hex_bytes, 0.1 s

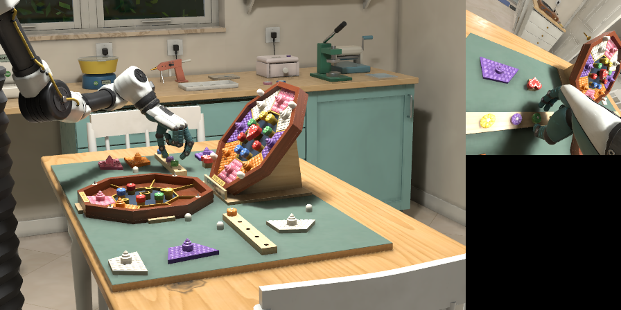R -168 488 2047, 0 100 0, 98 0 -18, 34, tips 15 22 124, 24 71 126, 6 72 125, -10 40 66, -21 39 59. Base. Camera 1331, 0 24 97, 100 2 0

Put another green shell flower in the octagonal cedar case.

7F9802824800800800A8A7FF8198008007DA8008007E2800800800800800800800800800800
